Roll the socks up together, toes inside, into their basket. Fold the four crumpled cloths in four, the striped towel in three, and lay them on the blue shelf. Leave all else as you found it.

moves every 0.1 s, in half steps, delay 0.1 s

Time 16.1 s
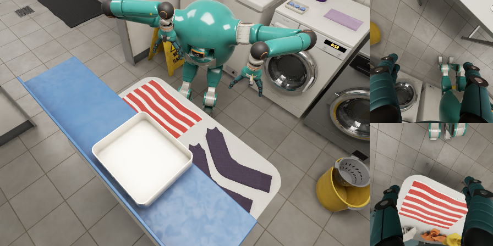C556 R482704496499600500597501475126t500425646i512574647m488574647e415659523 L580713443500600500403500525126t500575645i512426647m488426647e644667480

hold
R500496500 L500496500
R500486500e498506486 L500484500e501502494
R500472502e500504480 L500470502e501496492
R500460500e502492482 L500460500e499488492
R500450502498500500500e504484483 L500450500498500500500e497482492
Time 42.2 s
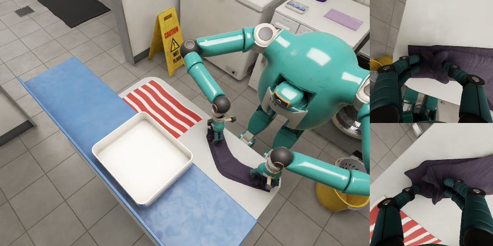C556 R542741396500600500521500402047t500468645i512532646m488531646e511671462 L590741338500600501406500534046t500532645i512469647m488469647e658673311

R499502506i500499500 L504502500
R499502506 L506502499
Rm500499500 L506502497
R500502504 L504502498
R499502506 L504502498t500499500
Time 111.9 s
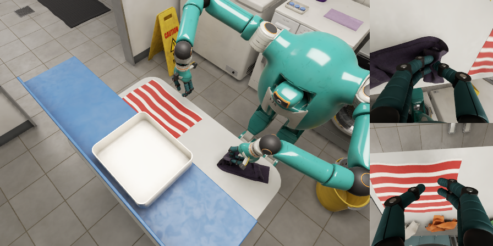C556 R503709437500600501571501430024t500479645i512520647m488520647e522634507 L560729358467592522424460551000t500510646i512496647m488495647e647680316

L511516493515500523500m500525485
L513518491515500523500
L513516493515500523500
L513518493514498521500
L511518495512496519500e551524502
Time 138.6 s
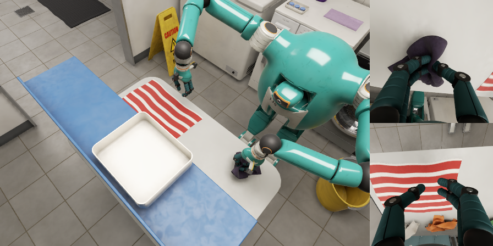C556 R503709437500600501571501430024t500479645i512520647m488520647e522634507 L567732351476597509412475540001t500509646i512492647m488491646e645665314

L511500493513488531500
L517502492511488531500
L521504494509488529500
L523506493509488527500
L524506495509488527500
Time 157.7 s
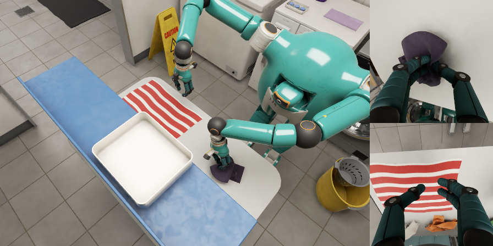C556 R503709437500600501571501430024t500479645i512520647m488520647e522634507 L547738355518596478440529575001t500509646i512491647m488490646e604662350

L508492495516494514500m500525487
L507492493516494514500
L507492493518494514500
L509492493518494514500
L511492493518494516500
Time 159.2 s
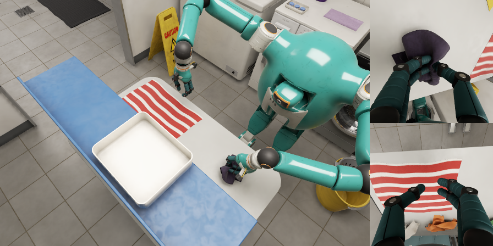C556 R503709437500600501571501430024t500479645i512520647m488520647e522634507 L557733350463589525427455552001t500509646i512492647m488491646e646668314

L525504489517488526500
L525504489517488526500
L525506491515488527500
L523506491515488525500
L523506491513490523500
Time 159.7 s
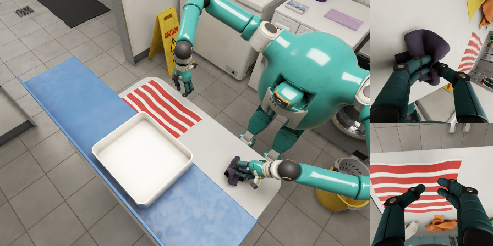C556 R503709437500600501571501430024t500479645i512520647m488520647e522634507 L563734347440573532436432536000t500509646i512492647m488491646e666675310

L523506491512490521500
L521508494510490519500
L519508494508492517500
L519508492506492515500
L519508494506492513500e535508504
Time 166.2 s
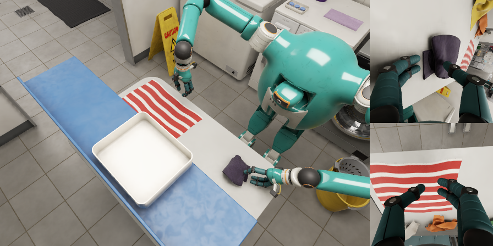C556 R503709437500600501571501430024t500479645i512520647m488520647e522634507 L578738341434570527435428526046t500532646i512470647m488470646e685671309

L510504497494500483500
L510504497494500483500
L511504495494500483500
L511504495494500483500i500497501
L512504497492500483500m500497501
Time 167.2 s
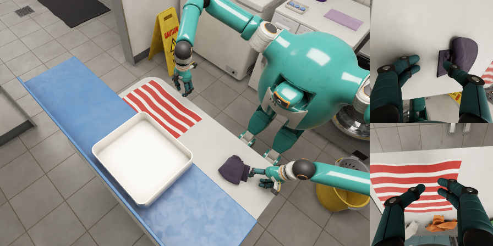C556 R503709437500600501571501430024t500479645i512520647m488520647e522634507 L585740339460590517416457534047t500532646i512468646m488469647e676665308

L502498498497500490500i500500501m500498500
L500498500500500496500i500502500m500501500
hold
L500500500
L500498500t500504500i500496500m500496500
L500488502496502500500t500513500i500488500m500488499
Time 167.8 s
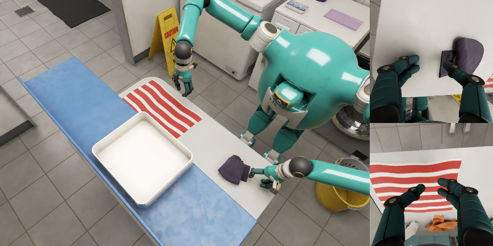C556 R503709437500600501572501430024t500479645i512520647m488520647e522634507 L585740339466593514414463535047t500532646i512468647m488468647e673663308

L498476502492502499500t500521500i500480500m500480499
L498470504492502497500t500525500i500474500m500474500
L499472506492504497500t500520500i500479500m500479500
L497470506492504497500
L496470504490504497500
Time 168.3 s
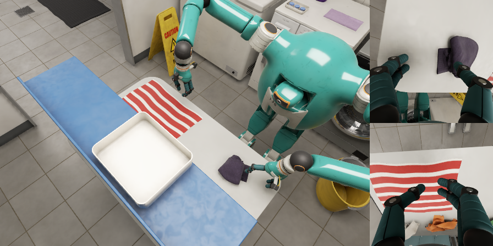C556 R503709437500600501571501430024t500479645i512520647m488520647e522634507 L585734339467594509414466539098t500558646i512443647m488443647e671660308

L495470507488504497500
L493474509488504497500
L491478509486504500500
L489484511482502500500
L486488516478502500500
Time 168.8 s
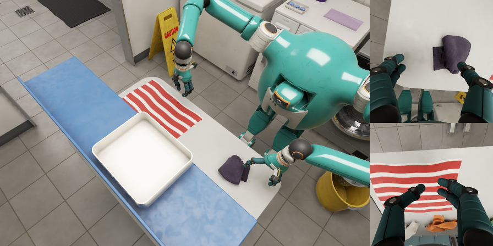C556 R503709437500600501571501430024t500479645i512520647m488520647e522634507 L583726341469595500415473546108t500563646i512438647m488438647e666656308

L482488516476500501500
L478488521476500503500
L474488523474500503500
L473490525474502503500
L471492525474502503500
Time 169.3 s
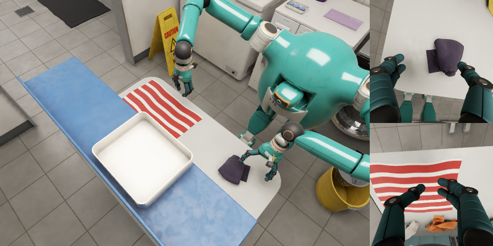C556 R503709437500600501571501430024t500479645i512520647m488520647e522634507 L578723345468592479416482551108t500563646i512438647m488438647e653654311

L471494525474500503500e429492528
L470496523476500503500
L474498521476500501500
L478500517478500500500
L479504514480500502500
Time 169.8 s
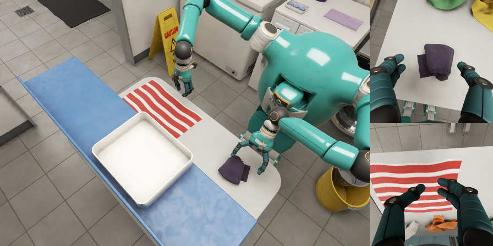C556 R503709437500600501571501430024t500479645i512520647m488520647e522634507 L570721351465584459417493555108t500563646i512438647m488438647e635653319

L481510510484500504500
L483516508487498506500
L487522507488498503500
L487526506490498503500
L486528504490498503500
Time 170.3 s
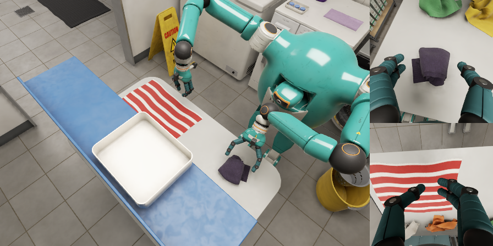C556 R503709437500600501571501430024t500479645i512520647m488520647e522634507 L566725354464576447416498555108t500563646i512438647m488438647e624656326

L488528503490498503500
L490526503490498503500
L494516503
hold
hold
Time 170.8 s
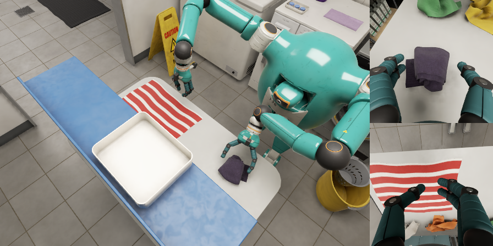C556 R503709437500600501571501430024t500479645i512520647m488520647e522634507 L563731355463571440415501553108t500563646i512438647m488438647e619661330

L500508498
L500516496
L500522496
L500524496
L500526496
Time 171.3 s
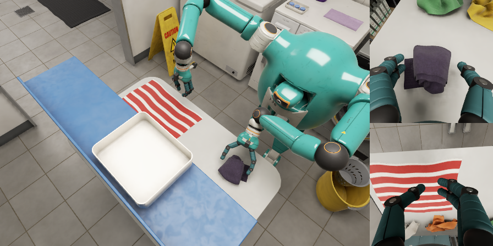C556 R503709437500600501571501430024t500479645i512520647m488520647e522634507 L563735354463571440415500553108t500563646i512438647m488438647e619663330

L498526496
L498522496
L500518496
L502510498
hold
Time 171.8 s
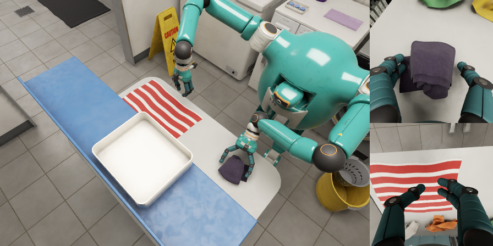C556 R503709437500600501571501430024t500479645i512520647m488520647e522634507 L562740353463571440415501553108t500563646i512438647m488438647e619667331

L500500500
hold
Lt500495500i500503500m500504500
Lt500494500i500504500
Lm500504500
Li500504500m500505500
Li500504500
Li500504500m500505500
Lt500498500i500504500m500505500
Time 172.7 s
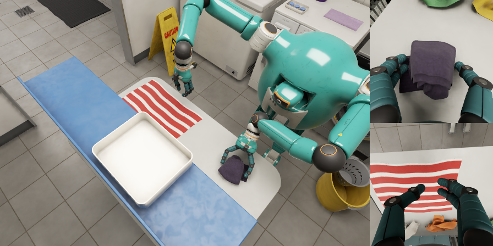C556 R503709437500600501571501430024t500479645i512520647m488520647e522634507 L562741353463571440415500553097t500557646i512443647m488444647e620667331

Lt500497500i500504500m500505500
Li500504500m500505500
Lt500497500i500504500m500505500
Lt500497500i500504500m500505500
Lt500497500i500505500m500505500
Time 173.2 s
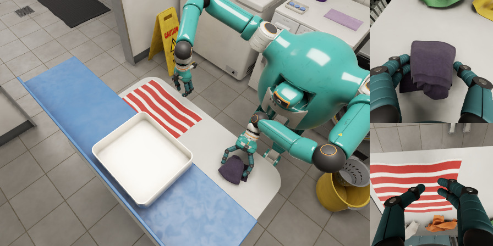C556 R503709437500600501571501430024t500479645i512520647m488520647e522634507 L562741353463571440415500553086t500554646i512449647m488452647e620667331

Lt500496500i500505500m500505500
Lt500496500i500505500m500505500
Lt500496500i500505500m500505500
Lt500496500i500505500m500505500
Lt500496500i500505500m500505500
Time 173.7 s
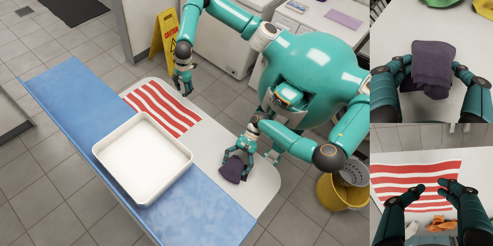C556 R503709437500600501571501430024t500479645i512520647m488520647e522634507 L562741353463571440415500553075t500549646i512456647m488458647e620667331

Lt500496500i500505500m500505500
Lt500496500i500505500m500505500
Li500505500m500505500
Lt500496500i500505500m500505500
Lt500495500i500505500m500505500
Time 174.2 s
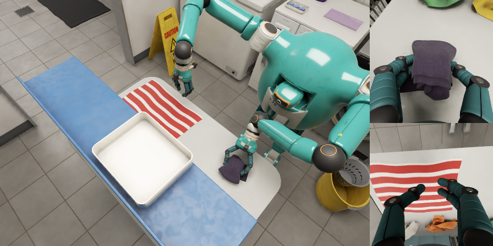C556 R503709437500600501571501430024t500479645i512520647m488520647e522634507 L562741353463571440415500553063t500544646i512463647m488464647e620667331

Li500505500m500505500
Lt500495500i500505500m500505500
Lt500495500i500505500m500505500
Lt500495500i500505500m500505500
Lt500495500i500506500m500506500
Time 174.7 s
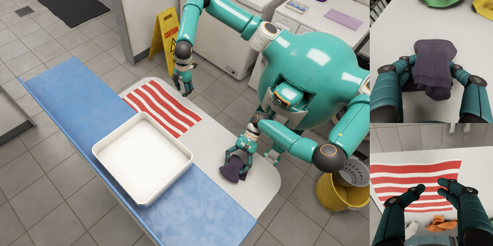C556 R503709437500600501571501430024t500479645i512520647m488520647e522634507 L562741353463571440415500553051t500537646i512469647m488470647e620667331

Lt500494500i500506500m500506500
Lt500494500i500506500m500506500
Lt500494500i500506500m500506500
Lt500494500i500506500m500506500
Lt500493499i500506499m500506499
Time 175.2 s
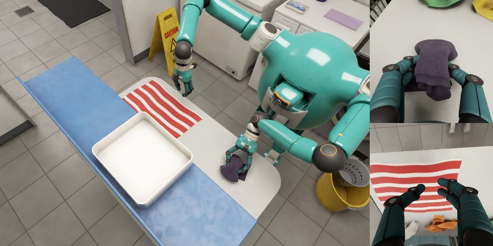C556 R503709437500600501571501430024t500479645i512520647m488520647e522634507 L562740353463571440415500553037t500531646i512477647m488477647e620667331

Lt500493499i500506499m500507499
Lt500493499i500506499m500507499
Li500505500
Lt500494500i500504500m500506500
Li500505500m500506500
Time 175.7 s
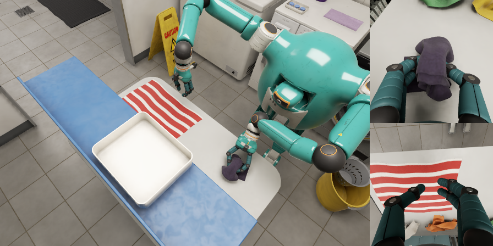C556 R503709437500600501571501430024t500479645i512520647m488520647e522634507 L562740353463571440415500553024t500524646i512484647m488482647e620667331

Lt500494500i500505500m500507500
Lt500499499i500506500m500508499
Li500506500m500504499
Li500507499
Li500507499m500503498
Lt500498499i500507499
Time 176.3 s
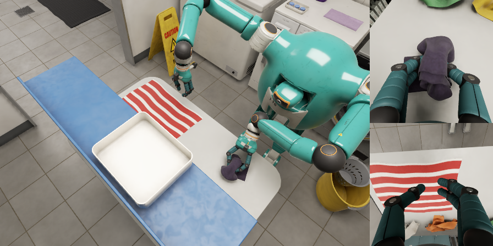C556 R503709437500600501571501430024t500479645i512520647m488520647e522634507 L562740353463571440415501553022t500526646i512489648m488485648e620667331

Li500507499
Li500507499
Lt500498499i500507499m500502499
Lt500497499i500503498m500503499
Lt500493498i500505497m500505498
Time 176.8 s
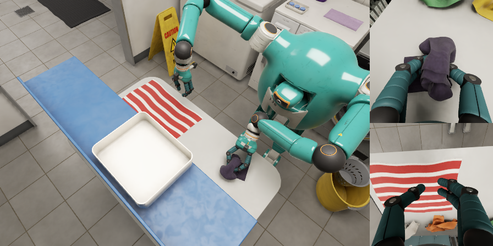C556 R503709437500600501571501430024t500479645i512520647m488520647e522634507 L562740353463571440415500553021t500527646i512494647m488485647e620667331

Lt500489497i500507496m500508497
Lt500488497i500508496m500509497
hold
hold
Lm500506498
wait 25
L498478500
L498456500500502500500
L498444498
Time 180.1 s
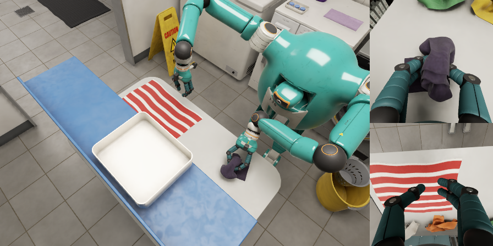C556 R503709437500600501571501430024t500479645i512520647m488520647e522634507 L562737353462571440416500554017t500525645i512494647m488488646e620666330

L498444498500502500500i500508497
L498440498500502500500
L496434498500504500500e508450495
L496430498
L494426499498504500500
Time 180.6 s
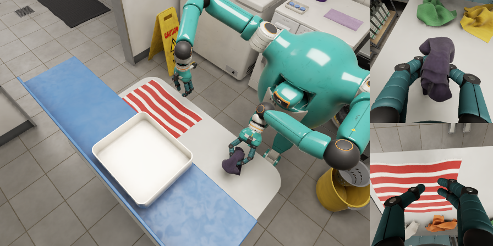C556 R503709437500600501571501430024t500479645i512520647m488520647e522634507 L561721352461571441417500556017t500525645i512494647m488488646e622655328

L492422497498504500500
L489414495498504500500
L485410496498504502500
L483406494498506502500
L481402494
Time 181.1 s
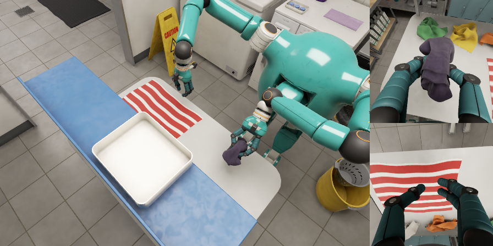C556 R503709437500600501571501430024t500479645i512520647m488520647e522634507 L558698351457569442419500559017t500525645i512494647m488488646e625641327

L479398492498504500500
L477398492498506502500e519442510
L479396492498506502500
L479396494496506502500
L481400494496506502500
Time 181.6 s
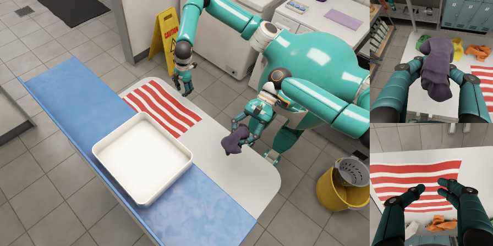C556 R503709437500600501571501430024t500479645i512520647m488520647e522634507 L552670349454568443422500563017t500525645i512494647m488489646e630626329

L483400494498504502500
L483402494498504502500
L483408496498504500500
L485414496498504500500
L486420498498504502500
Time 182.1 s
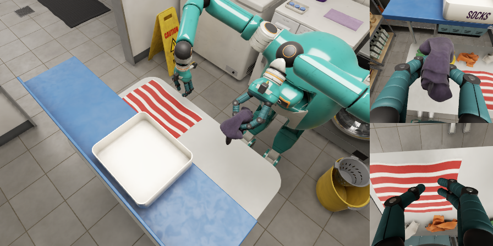C556 R503709437500600501571501430024t500479645i512520647m488520647e522634507 L547644348451566444425501566017t500525645i512494647m488489646e633615334

L488424497498504502500
L488430497
L490434497500502502500
L490440497500504502500
L492442497
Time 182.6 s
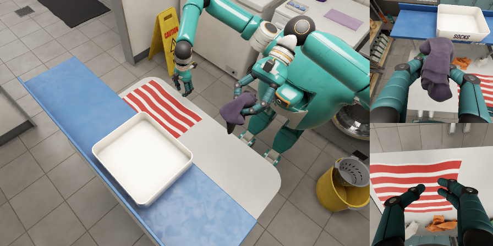C556 R503709437500600501571501430024t500479645i512520647m488520647e522634507 L544626347449565444427500568017t500525645i512494647m488489646e633608339

L492446499498502500500
L492452499498502500500
L494470499
hold
hold
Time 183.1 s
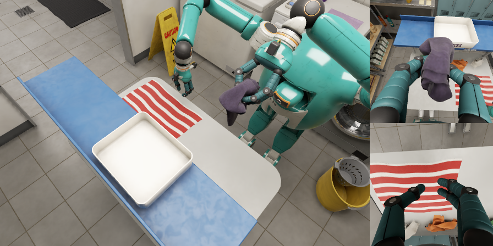C556 R503709437500600501571501430024t500479645i512520647m488520647e522634507 L542613347447565445428500570017t500525645i512494647m488489646e632604345

hold
hold
hold
B501499500
B502497500
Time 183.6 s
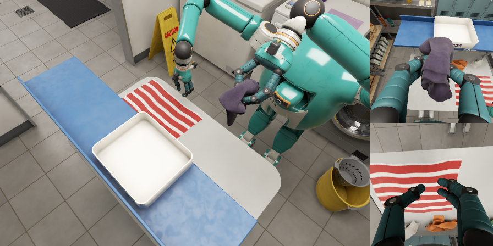C556 R503709437500600501571501430024t500479645i512520647m488520647e522634507 L542613346447565445428500570017t500525645i512494647m488489646e632604345

B503496500
B504495500
L500500500 B504494500
B504493500
B505492499
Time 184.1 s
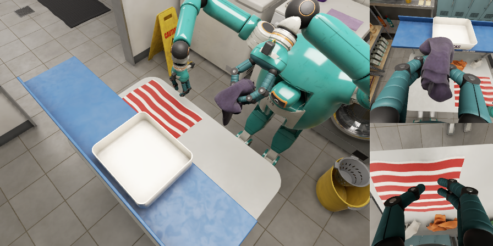C556 R499709438500600501571501430024t500479645i512520647m488520647e519634507 L539613347447565445428500569017t500525645i512494647m488489646e630604345

B506492499
B506491500
B506491500
B506492500
B505492500
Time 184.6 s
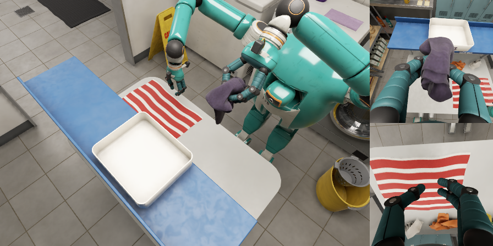C556 R494709439500600501571501430024t500479645i512520647m488520647e514634508 L533613348447565445428500570017t500525645i512494647m488489646e624604346

B505493500
B505493500
B504494499
B503495500
B503496500
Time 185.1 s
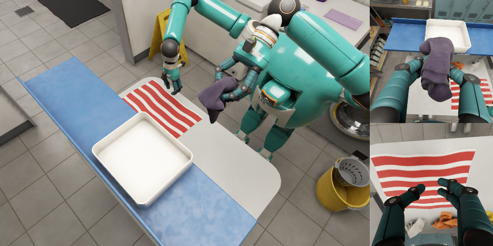C556 R489709440500600501571501430024t500479645i512520647m488520647e510634509 L529613349447565445428500570017t500525645i512494647m488489646e619604347

hold
hold
B500499500
B501498500
B502497500
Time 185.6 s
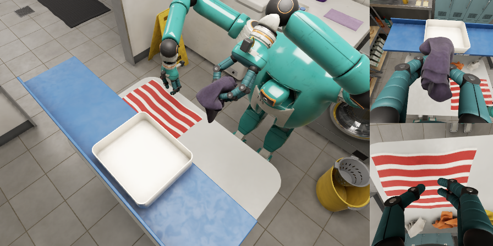C556 R489709440500600501571501430024t500479645i512520647m488520647e508634509 L528613349447565445428500570017t500525645i512494647m488489646e618604347

B503496500
B504495500
B504494500
B505493499
B505492499
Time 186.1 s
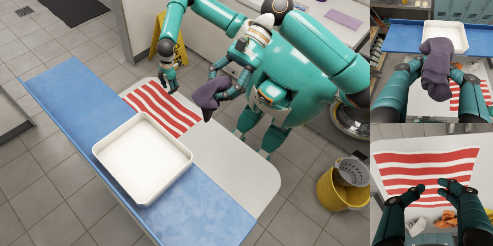C556 R485709440500600501571501430024t500479645i512520647m488520647e505634510 L525613349447565445428500570017t500525645i512494647m488489646e615604347

B506492500
B506492500
B506491500
B505491500
B505492500
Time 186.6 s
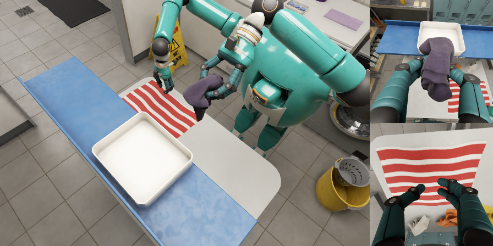C556 R480709441500600501571501430024t500479645i512520647m488520647e500634511 L520613350447565445428500570017t500525645i512494647m488489646e610604348

B505493499
B505494499
B504495500
B503496500
B502497500
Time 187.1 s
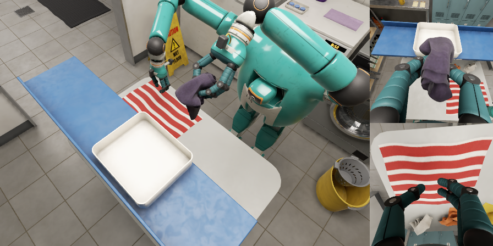C556 R475709442500600501571501430024t500479645i512520647m488520647e496634512 L514613351447565445428500570017t500525645i512494647m488489646e605604349

hold
B500499500
B501498500
B502497500
B504495500
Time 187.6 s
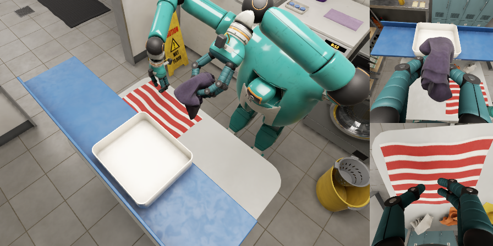C556 R475708443500600501571501430024t500479645i512520647m488520647e494634512 L514613352447565445428500570017t500525645i512494647m488489646e604604349

B505493500
B505492500
B505492500
B505493500
B505493499
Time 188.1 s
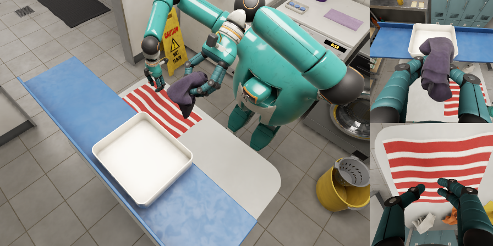C556 R470709444500600501571501430024t500479645i512520647m488520647e490634513 L509613353447565445428500570017t500525645i512494647m488489646e600604350

B505494499
B504495500
B502496500
hold
hold
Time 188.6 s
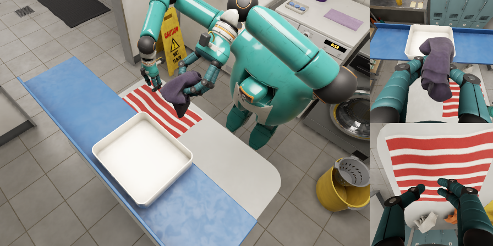C556 R466709444500600501571501430024t500479645i512520647m488520647e487634514 L505613353447565445429500570017t500525645i512494647m488489646e596604351

hold
hold
hold
hold
hold
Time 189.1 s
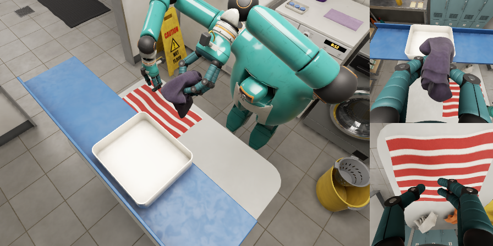C556 R467709444500600501571501430024t500479645i512520647m488520647e487634514 L505613353447565445429500570017t500525645i512494647m488489646e596604351

hold
hold
hold
hold
hold
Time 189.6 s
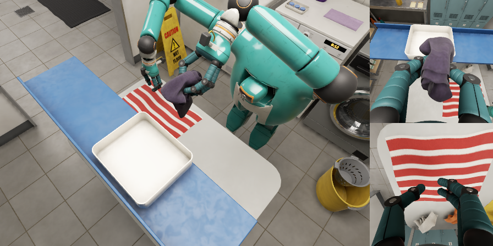C556 R467709444500600501571501430024t500479645i512520647m488520647e487634514 L505613353447565445429500570017t500525645i512494647m488489646e596604351

hold
hold
hold
hold
hold
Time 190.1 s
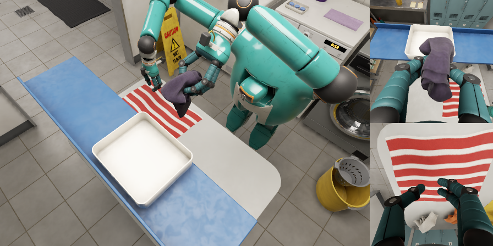C556 R467709444500600501571501430024t500479645i512520647m488520647e487634514 L505613353447565445429500570017t500525645i512494647m488489646e596604351

hold
hold
hold
hold
hold
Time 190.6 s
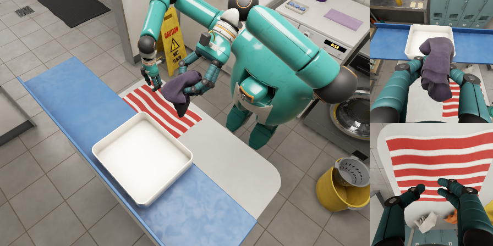C556 R467709444500600501571501430024t500479645i512520647m488520647e487634514 L505613353447565445429500570017t500525645i512494647m488489646e596604351

hold
hold
hold
hold
hold
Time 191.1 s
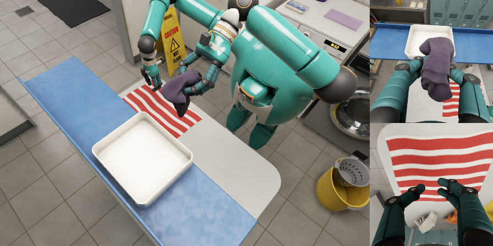C556 R467709444500600501571501430024t500479645i512520647m488520647e487634514 L505613353447565445429500570017t500525645i512494647m488489646e596604351

hold
hold
hold
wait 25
L498500498
L495500494
